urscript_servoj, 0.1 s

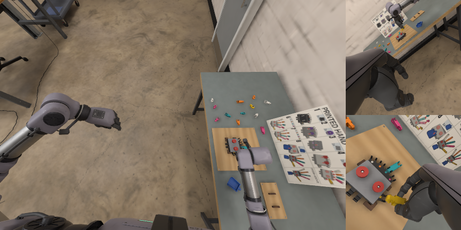R joints -16 24 116 3 -99 80, 306 -414 84, -15 27 -95, 25 -92 -30, 5, tips 15 31 124, 21 58 125, 5 45 63, -12 43 56, -28 41 50. L joints -2 74 132 103 -73 -46, 350 310 299, 0 0 -100, -8 100 0, 19, tips 15 -23 124, 23 -70 125, 5 -43 74, -11 -40 66, -27 -38 59. Torso joints 604. Base. Camera 218 6 843, 39 4 -92, 11 -99 0
servoj([-0.2848, 0.4124, 2.0301, 0.0500, -1.7310, 1.3995]) # right
rq_move(242) # right
set_thumb([0.015, 0.031, 0.124]) # right
set_index([0.021, 0.058, 0.125]) # right
set_middle([0.005, 0.045, 0.063]) # right
set_ring([-0.012, 0.043, 0.056]) # right
set_little([-0.028, 0.041, 0.050]) # right
servoj([-0.0396, 1.2909, 2.3069, 1.7938, -1.2686, -0.8095]) # left
rq_move(206) # left
set_thumb([0.015, -0.023, 0.124]) # left
set_index([0.023, -0.070, 0.125]) # left
set_middle([0.005, -0.043, 0.074]) # left
set_ring([-0.011, -0.040, 0.066]) # left
set_little([-0.027, -0.038, 0.059]) # left
set_torso([0.604])
set_base([0.000, 0.000, 0.0000])

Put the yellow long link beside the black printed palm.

servoj([-0.2887, 0.3995, 2.0061, 0.0373, -1.7037, 1.3941]) # right
rq_move(255) # right
set_thumb([0.018, 0.045, 0.120]) # right
set_index([0.020, 0.045, 0.120]) # right
set_middle([0.005, 0.044, 0.063]) # right
servoj([-0.0411, 1.2945, 2.3069, 1.7957, -1.2655, -0.8105]) # left
rq_move(205) # left
set_thumb([0.015, -0.022, 0.124]) # left
set_index([0.022, -0.070, 0.125]) # left
set_base([0.000, 0.000, -0.0001])
